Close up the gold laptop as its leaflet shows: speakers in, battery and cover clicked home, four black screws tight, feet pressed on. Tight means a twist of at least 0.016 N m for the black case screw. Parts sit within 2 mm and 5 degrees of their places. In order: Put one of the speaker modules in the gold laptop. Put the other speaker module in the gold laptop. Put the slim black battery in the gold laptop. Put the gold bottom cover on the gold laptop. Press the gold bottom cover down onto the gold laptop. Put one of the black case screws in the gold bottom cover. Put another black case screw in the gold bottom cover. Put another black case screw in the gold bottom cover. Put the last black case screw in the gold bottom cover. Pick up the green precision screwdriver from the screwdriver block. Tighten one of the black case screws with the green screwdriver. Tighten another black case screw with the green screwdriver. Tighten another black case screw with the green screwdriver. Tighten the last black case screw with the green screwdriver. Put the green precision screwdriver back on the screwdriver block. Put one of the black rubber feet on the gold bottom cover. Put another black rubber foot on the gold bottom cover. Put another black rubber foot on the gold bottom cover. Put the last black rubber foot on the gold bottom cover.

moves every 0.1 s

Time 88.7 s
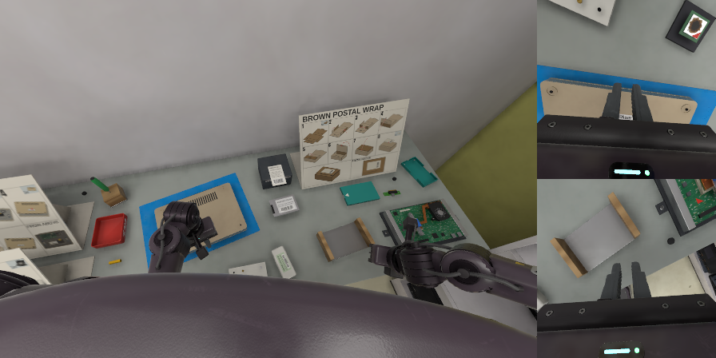C558 R579671293507594534598500480014e628560234 L448685300505600491414499449014e447618216

L512502486501466500500
L512502487501466500500
L512502487501466501500
L512502487501466501500
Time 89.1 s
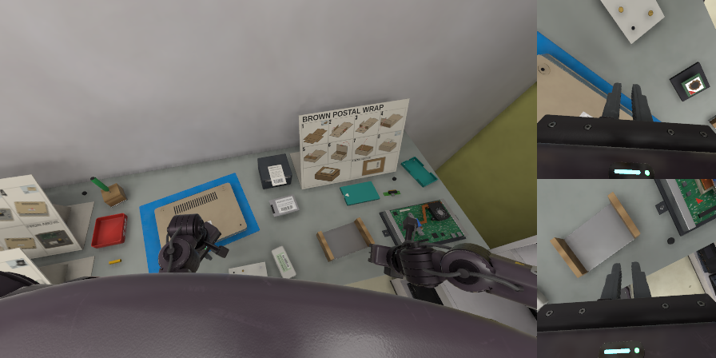C558 R579671293507594534598500480014e628560234 L453686295507600496452500412014e446615209

L511502487501466501500
L511503487500466501500
L511503486500467501500
L511502487500467502500
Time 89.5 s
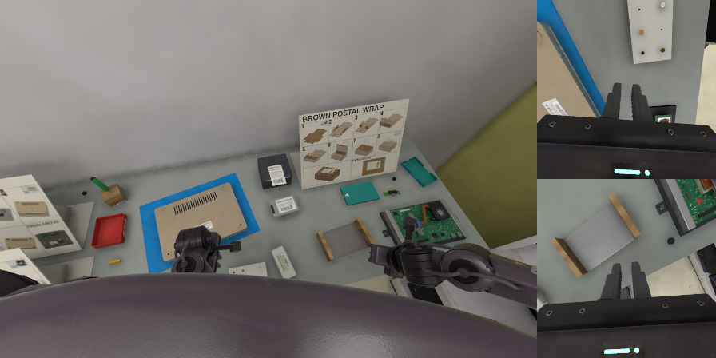C558 R579671293507594534598500480014e628560234 L459688289506600500503500400014e444612204

L511502488500466502500
L511504488500466502500e490499499
L512506490499466502500e494502504
L512507493499467502500e502505507
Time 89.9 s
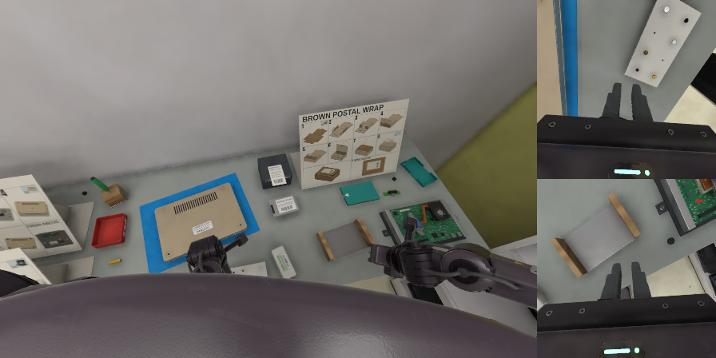C558 R579671293507594534598500480014e628560234 L464690285502600501554500416014e440612203

L512508495499469501500e510505508
L511507497499473501500e513505507
L508506497499480501500
L504504498499488501500
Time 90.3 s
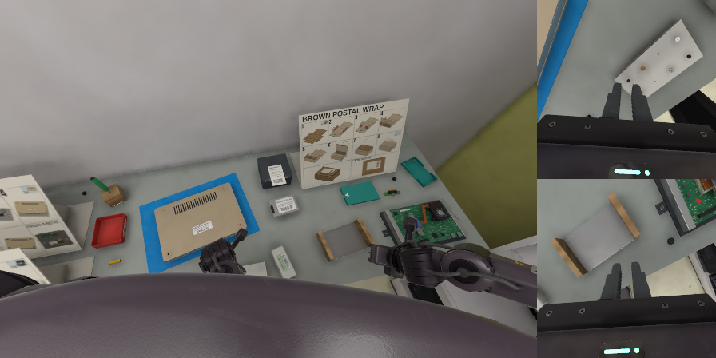C558 R579671293507594534598500480014e628560234 L469693283500600500580500440014e445613206

L501501499500494500500
L499500499
hold
hold
hold
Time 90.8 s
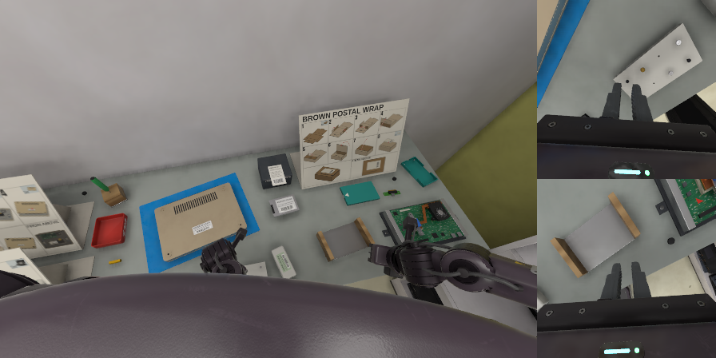C558 R579671293507594534598500480014e628560234 L469693283500600500582500443014e447613206

Le491502503
Le484502503
Le485501503
L499505499
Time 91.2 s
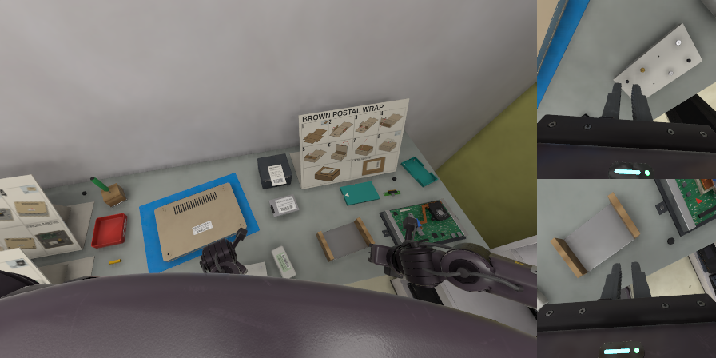C558 R579671293507594534598500480014e628560234 L469693283500600500582500443014e442614207

L500510499
L501511498
L500510499
L499509499
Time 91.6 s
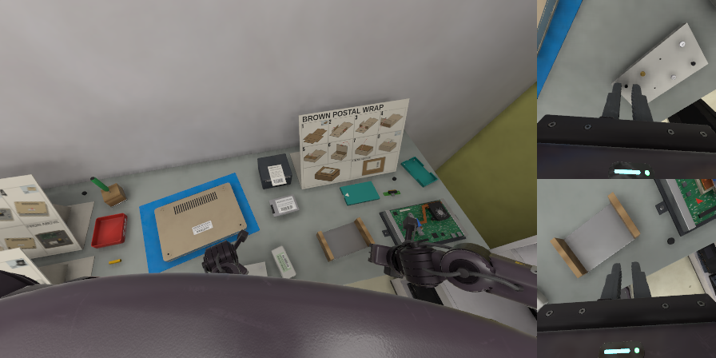C558 R579671293507594534598500480014e628560234 L469697283500600500582500443014e446613206

L498507500
hold
hold
L499499499500500500486
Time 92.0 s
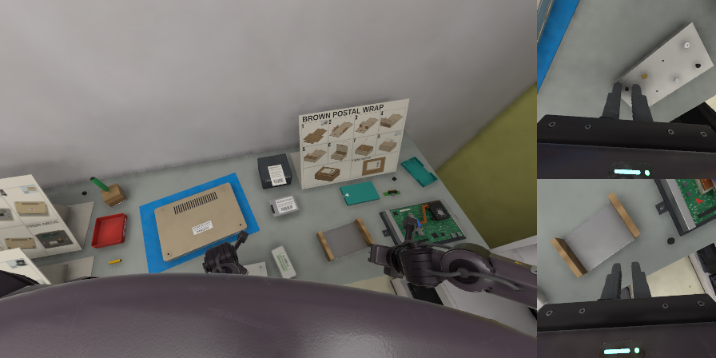C558 R579671293507594534598500480014e628560234 L469699283500600500582500443014e448613206

hold
hold
hold
hold
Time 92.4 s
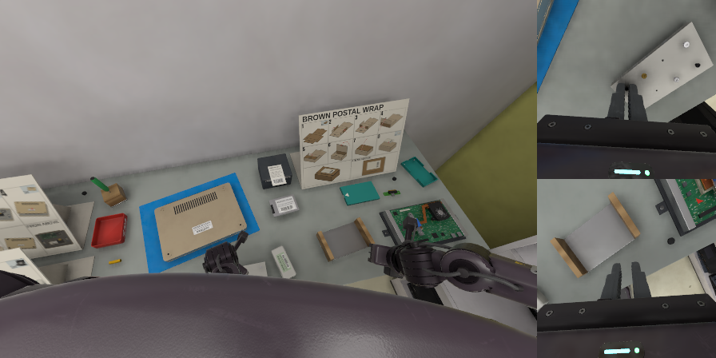C558 R579671293507594534598500480014e628560234 L469699283500600500582500443005e448613206

hold
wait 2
L499498499
L499495499
L499489499
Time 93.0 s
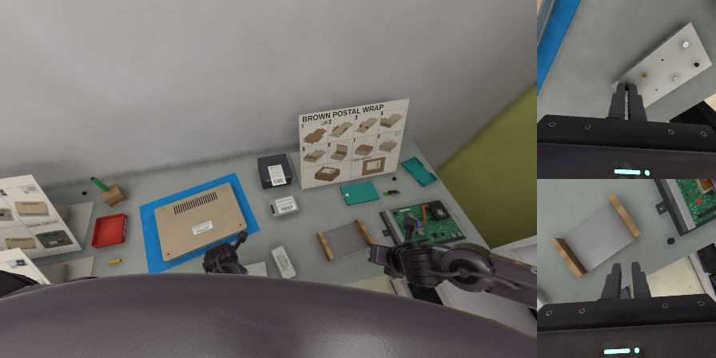C558 R579671293507594534598500480014e628560234 L469698283500600500582500443004e447613206

L499486499
L500491499
L500497499
hold
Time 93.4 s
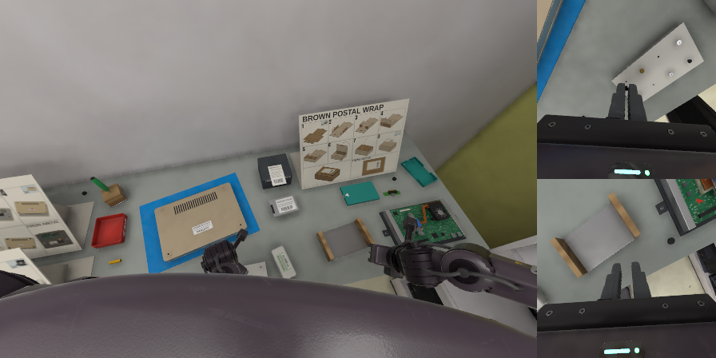C558 R579671293507594534598500480014e628560234 L469694283500600500582500443004e444613206

hold
hold
hold
L498500500e509499500
L498499500500501500500e514499500
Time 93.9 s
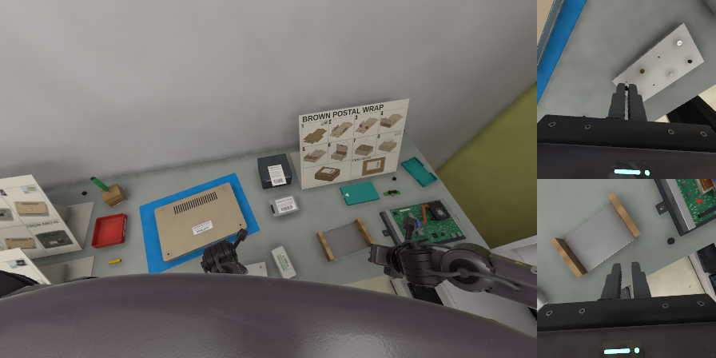C558 R579671293507594534598500480014e628560234 L469694283500600500582500443004e446613206

L496494501500509500500e497502503
L493489504500519500500
L490484507500527500500
L488481508500532500500
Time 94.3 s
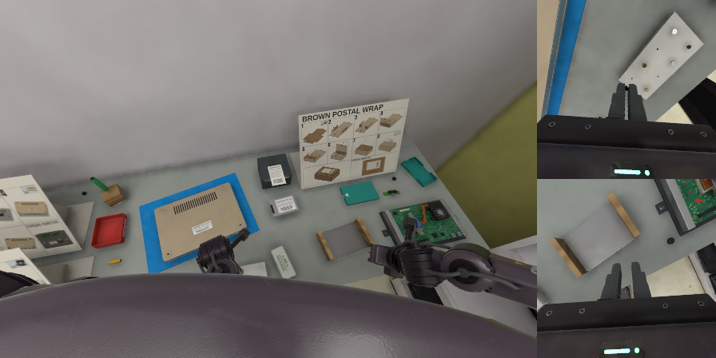C558 R579671293507594534598500480014e628560234 L466690285500600500564500424004e438615208

L487480508500534500500
L488480508499534500500
L489482509499534500500
L488484511500534499500
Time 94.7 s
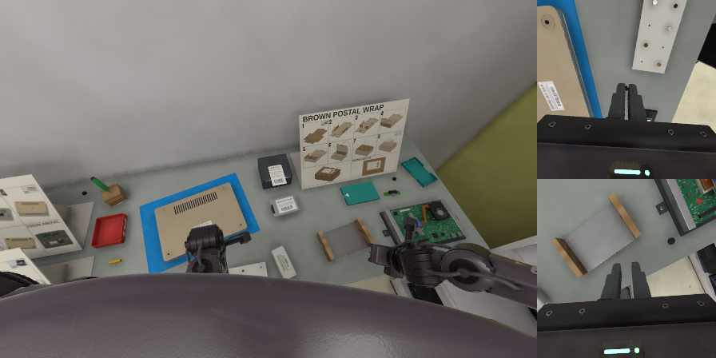C558 R579671293507594534598500480014e629560234 L462681289499600500517500401004e425615212

L488487513500533499500
L488490515500533500500
L488494517500534500500
L488497519500534500500
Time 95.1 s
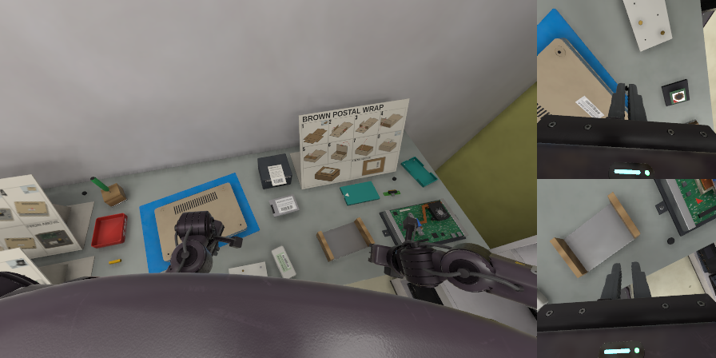C558 R579671293507594534598500480014e628560234 L457677297500600499465499406004e428616213

L487499520500534500500
L488499521501533500500
L488499521501533500500
L488500521500534500500
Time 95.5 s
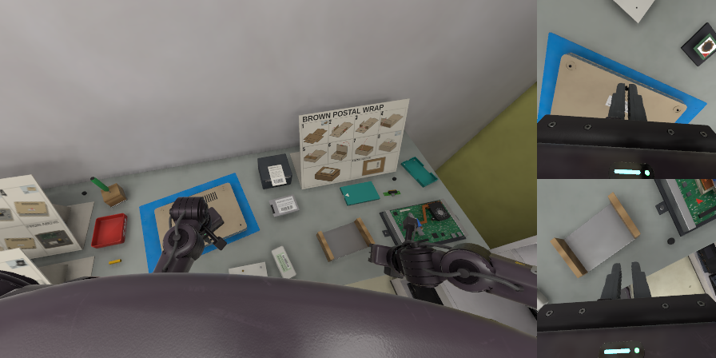C558 R579671293507594534598500480014e628560234 L452676306500600500423500436004e435619217

L488500522500534500500
L487500522500534500500
L486499520500534500500
L486499518500534500500
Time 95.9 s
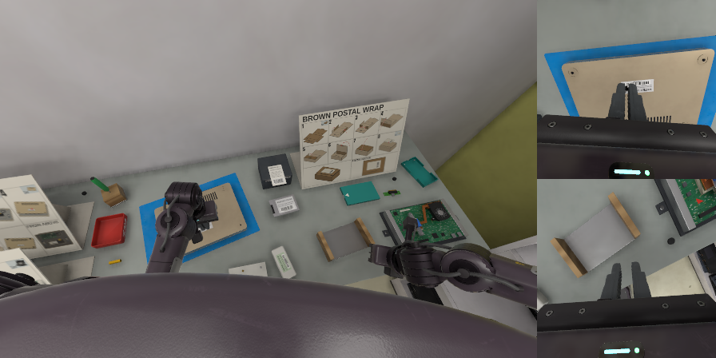C558 R579671293507594534598500480014e628560234 L446676316500600500401500485004e441621225

L484500516500534500500
L482500514500534500500
L480499512500533500500
L478499509501534500500
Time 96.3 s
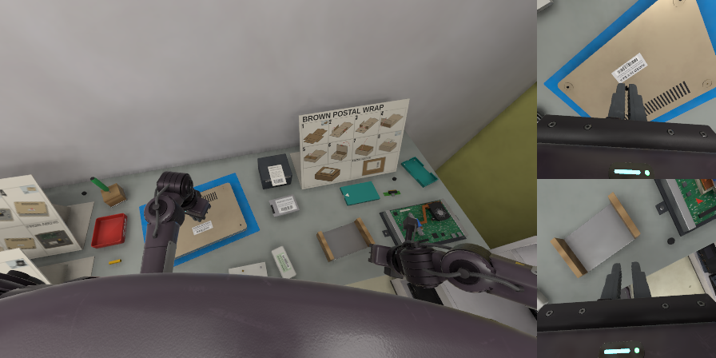C558 R579671293507594534598500480014e628560234 L439676323500600500407500536004e445623233

L477500507500534500500
L476500506500534500500
L475499505500534500500
L475499505500534500500
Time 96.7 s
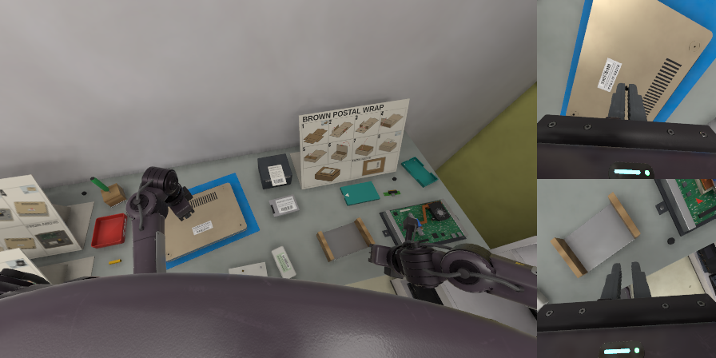C558 R579671293507594534598500480014e628560234 L429676326500600500438500579004e447624239

L475500506500534500500
L475500506500533500500
L474499505500533500500
L475499505501534500500
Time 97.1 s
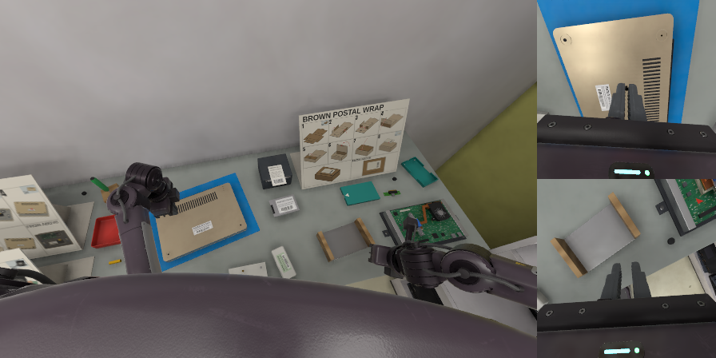C558 R579671293507594534598500480014e628560233 L418676329500600500486500599004e447624247

L476501506501534500500
L477503506500534500500
L479506506500534500500
L482509506500534500500
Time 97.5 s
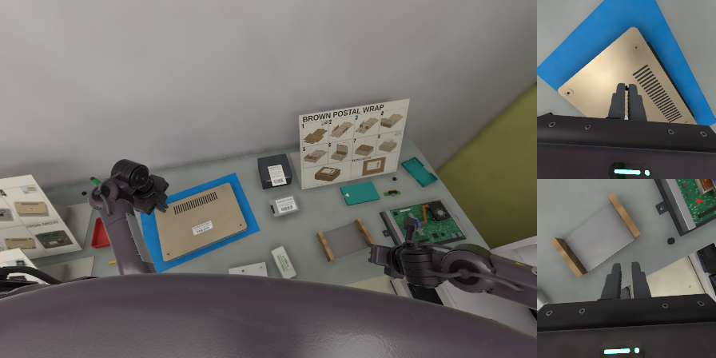C558 R579671293507594534598500480014e628560233 L408678332500600500538500592004e441623255

L484512507500534500500
L486516507500533500500
L488517507501531500500
L490515506501527500500
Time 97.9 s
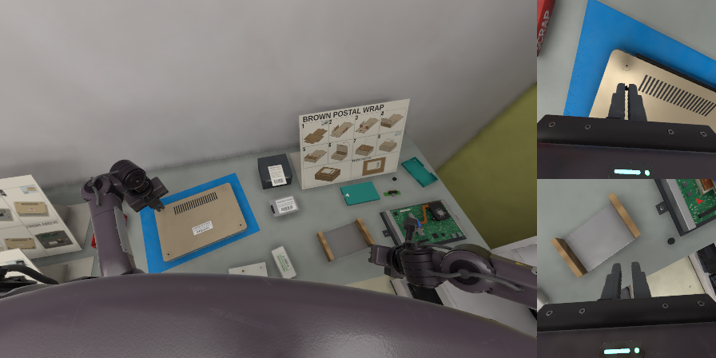C558 R579671292507594534598500480014e629560233 L402685335500600500579500562004e427621258

L492511504500520500500
L495507502500513500500
L498503501501507500500
hold
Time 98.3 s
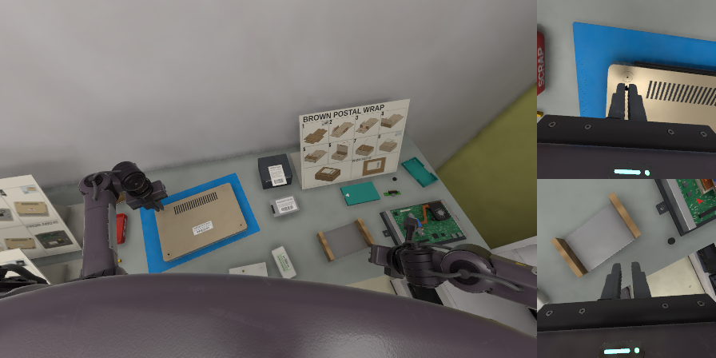C558 R579671292507594534598500480014e629560233 L400689337500600500591500542004e419619259

hold
L500499499
hold
L500502500
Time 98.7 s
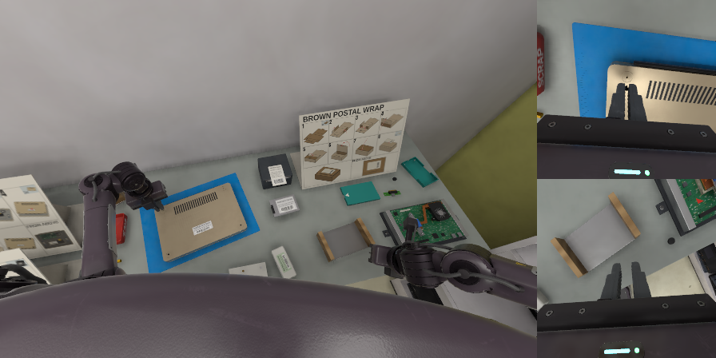C558 R579671292507594534598500480014e629560233 L400689337500600500591500542004e419619259

L499509501
L498512502
L499511501500500499500
L500507500
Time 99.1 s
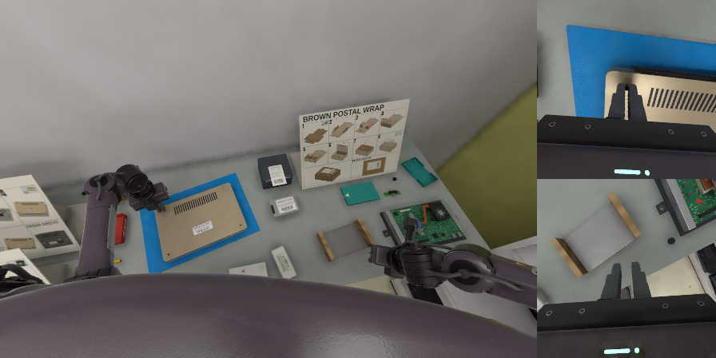C558 R579671292507594534598500480014e629560233 L399694338500600500591500542004e417618259

hold
L500500499
hold
hold
L500500499
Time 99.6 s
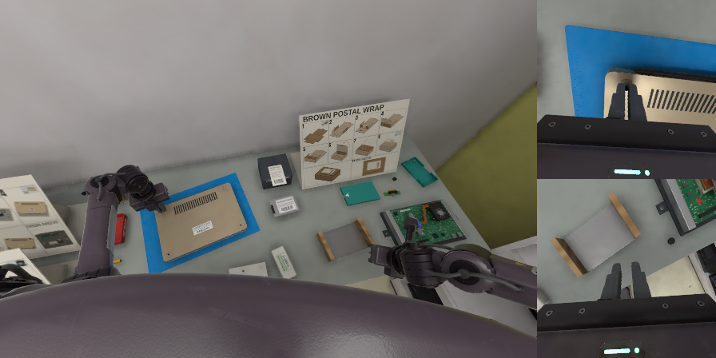C558 R579671292507594534598500480014e629560233 L399694338500600500591500542004e416617259

L500501499
hold
L500501499
hold
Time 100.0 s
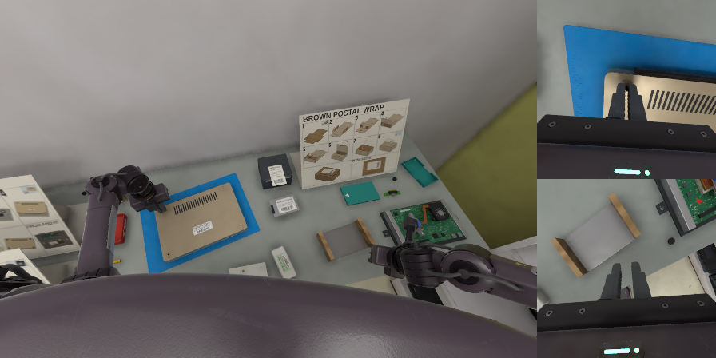C558 R579671292507594534598500480014e629560233 L400695338500600500591500542004e416617259

L500500499
L500500499
hold
L499500499
L499501499
hold
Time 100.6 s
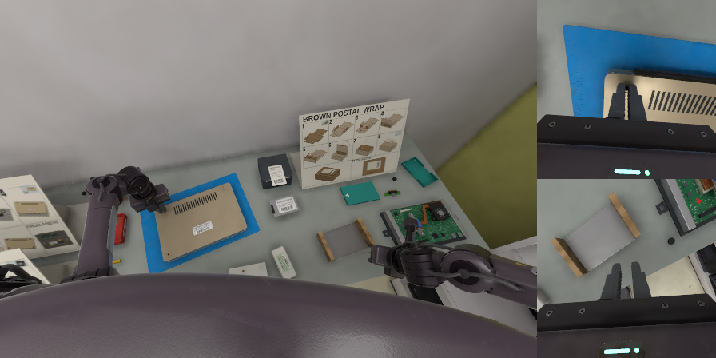C558 R579671292507594534598500480014e629560233 L399696338500600500591500542004e416617259

L500500499
L500500499
hold
hold
L500500499500500500510
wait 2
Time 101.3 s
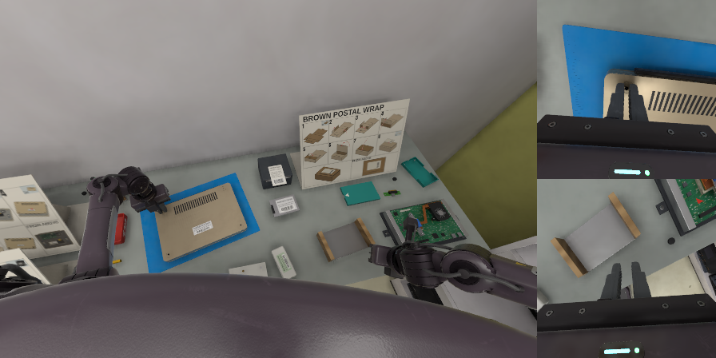C558 R579671292507594534598500480014e629560233 L400696338500600500591500542013e415617259

hold
L499498499
L499487499
L500478499
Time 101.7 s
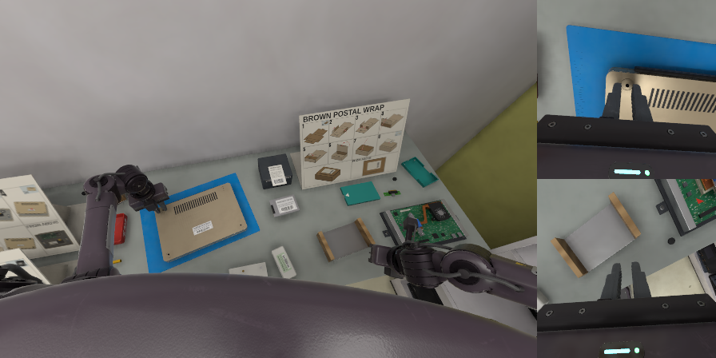C558 R579671292507594534598500480014e629560233 L399692338500600500591500542014e416617259

L500484499
hold
hold
hold
L505491497500490500503
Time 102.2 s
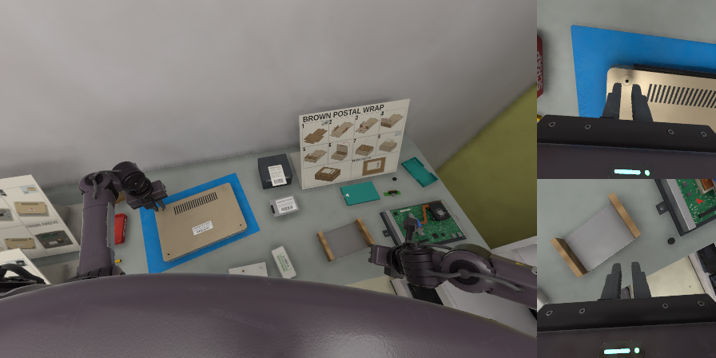C558 R579671292507594534598500480014e629560233 L399690338500600500591500542014e418618260

L511482494500480500500
L517478491500473500500
L520477491500468500500
L524482493499465500500
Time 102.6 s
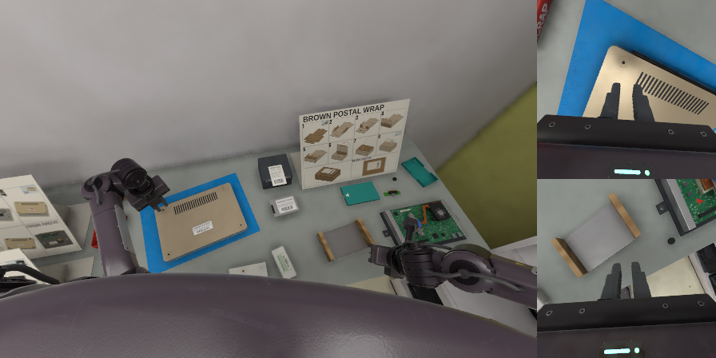C558 R579671292507594534598500480014e629560233 L406681335500600501567499574017e434622259

L528488496499465500500
L531494499500465500500
L533498501500466500500
L534500502500466500500
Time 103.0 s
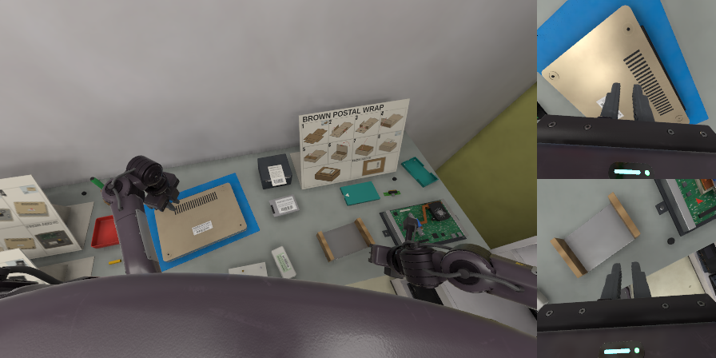C558 R579671292507594534598500480014e628560233 L419678334500600500519500598017e444623254

L535500502500466500500
L534500502500466500500
L534500502500465500500
L534500502500465500500
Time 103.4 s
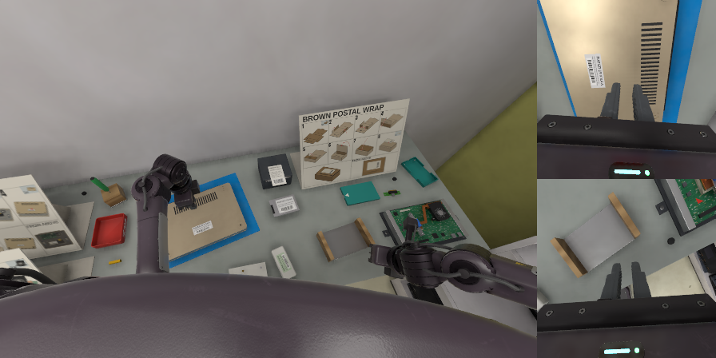C558 R579671292507594534598500480014e628560233 L435678336500600500466500594017e444624249

L534500502500466500500
L534499503500466499500
L534499502501466499500
L532500499501466500500
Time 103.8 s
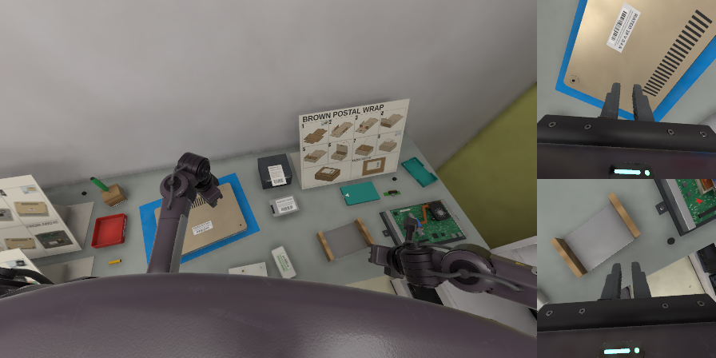C558 R579671292507594534598500480014e628560233 L451678337500600500423500564017e444624247

L530500495500465500500
L527500491500465499500
L523500486500466499500
L520499481500466500500
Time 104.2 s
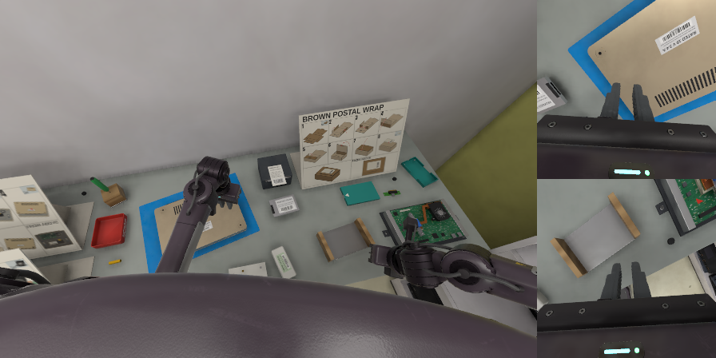C558 R579671292507594534598500480014e628560233 L463678333500600500401500515017e442624245

L518499476500466500500
L515499472500466500500
L512500468500466500500
L511500467500466500500
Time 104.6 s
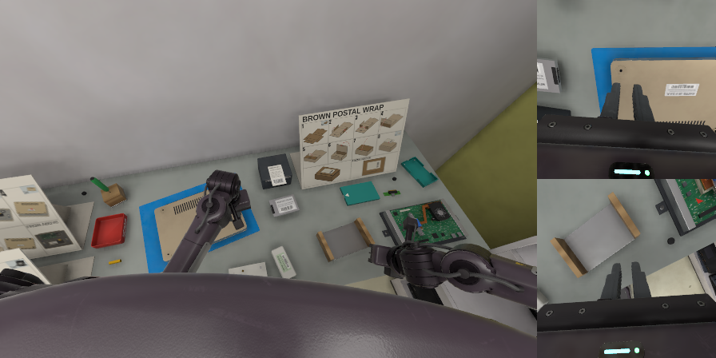C558 R579671292507594534598500480014e628560234 L471678321499600500407499463017e437623237

L511500467500465499500
L511500466500465499500
L511500466500466500500
L511500467500466500500
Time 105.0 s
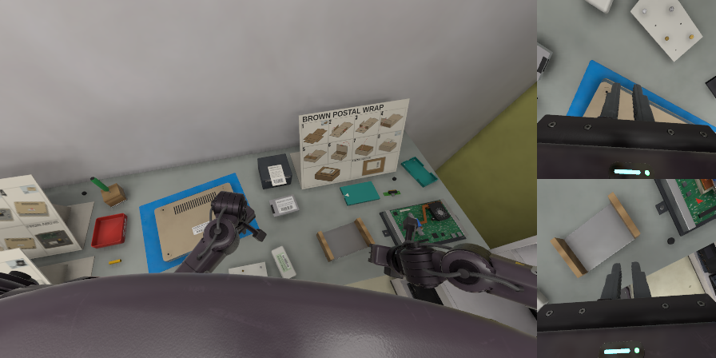C558 R579671293507594534598500480014e628560234 L476678307500600500439500421017e430622231

L511500467500466500500
L511500467500466500500
L511501467500466500500
L512505470500466500500
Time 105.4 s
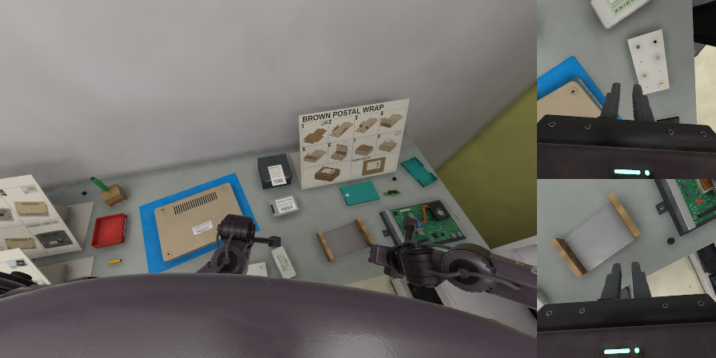C558 R579671293507594534598500480014e628560234 L481678292500600500488500401017e421620230

L513509474500465500500
L514515479500465499500
L515520483500466499500
L515522486499469500500
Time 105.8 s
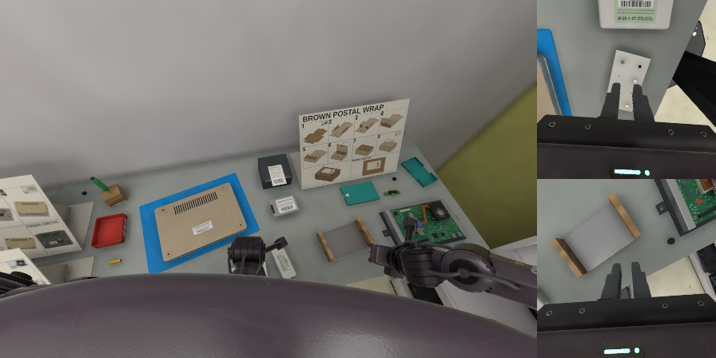C558 R579671293507594534598500480014e628560234 L488685283500600500541500409017e426620228

L513522490500473500500
L509516493500480500500
L505510495500487500500
L501505498
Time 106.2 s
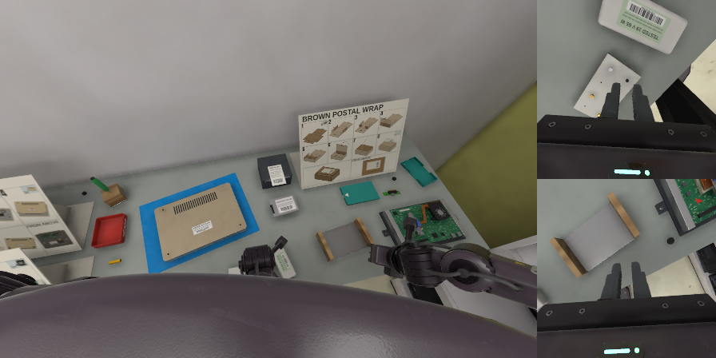C558 R579671293507594534598500480014e628560234 L492692280500600500568500426017e437620221

L499501499500499500500
L499500499
hold
hold
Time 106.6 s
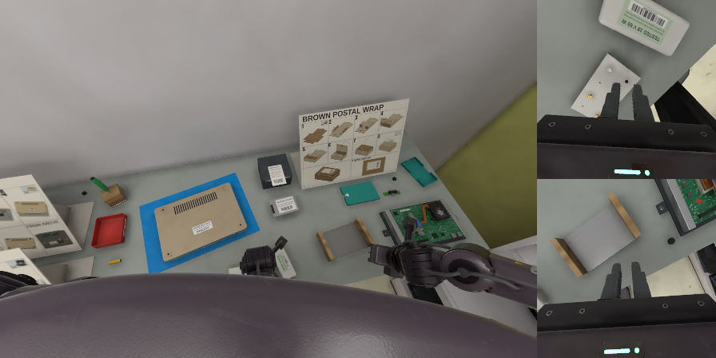C558 R579671293507594534598500480014e628560234 L493693279500600499568500427017e438620221

L499504500
L499510500
L499512499
L499510499
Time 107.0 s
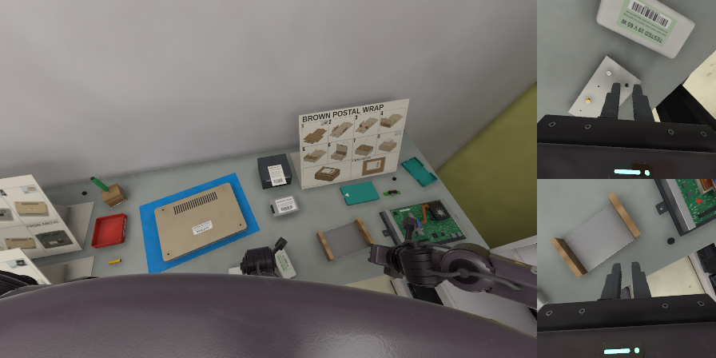C558 R579671293507594534598500480014e628560234 L493697280500600499568500427017e441619218

L499508498
L499506499
hold
hold
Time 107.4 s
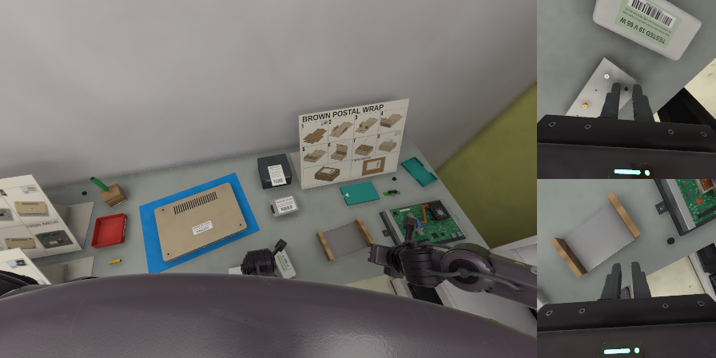C558 R579671293507594534598500480014e628560234 L493699279500600499568500427017e443618216

L499500499
L499500499501500500483
hold
hold
hold
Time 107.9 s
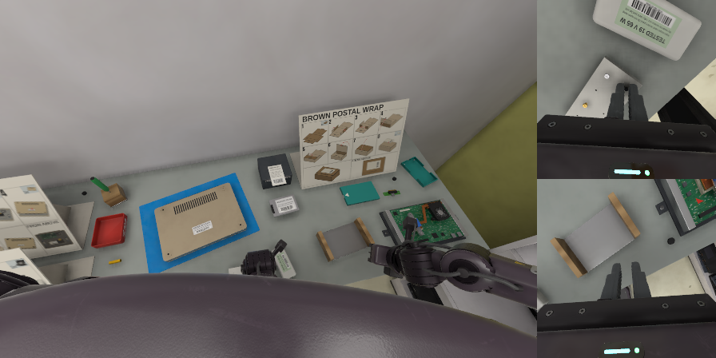C558 R579671293507594534598500480014e628560234 L493699279500600500568500427005e443618216

hold
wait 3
L499497499
L499494499
L499490500
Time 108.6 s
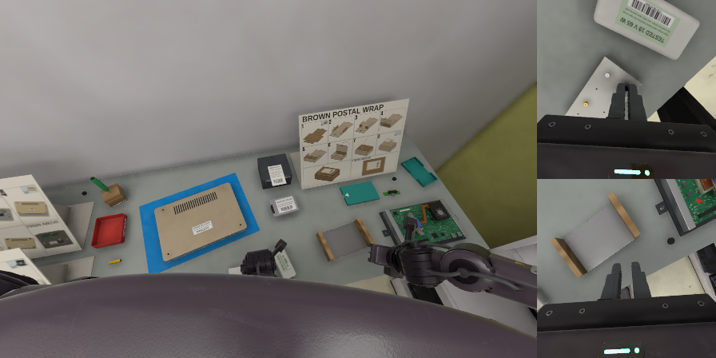C558 R579671293507594534598500480014e628560234 L493698279500600500568500427004e443619216

L499487500
L499490499
hold
hold
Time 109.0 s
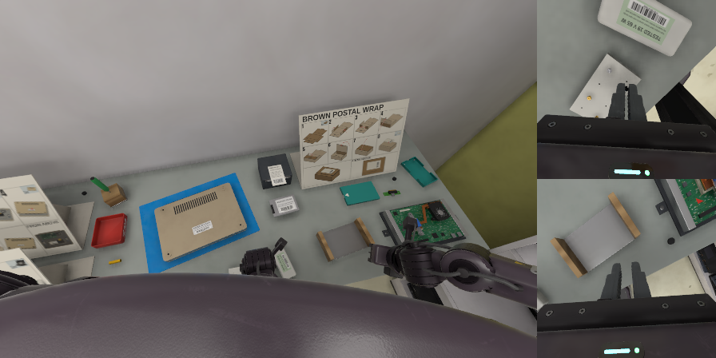C558 R579671293507594534598500480014e628560234 L493694279500600500568500427004e440619219

hold
L493487503501499499500
L485474507502498497500
L479466511503497496500
